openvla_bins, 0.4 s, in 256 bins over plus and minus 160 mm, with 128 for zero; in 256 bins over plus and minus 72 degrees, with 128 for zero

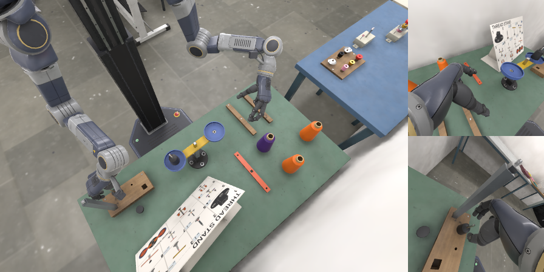R -362 208 764, 1 39 92, -89 43 -17, 46, tips 15 16 125, 24 78 125, 6 77 125, -10 40 66, -21 39 60. L 168 -115 808, -55 53 64, -38 -85 38, 96, tips 15 11 124, 24 -103 125, 6 -104 125, -10 -40 66, -22 -39 60. Base. Camera 900, -1 -40 -92

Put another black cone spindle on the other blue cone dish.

128 139 154 128 128 128 122 128 128 128 128 128 128 128 128 128 128 128 128 128 128 128 128 128 128 128 128 128 255 128 128 128 128 128 128 128 128 128 128 128 128 128 128 128 128 128 128
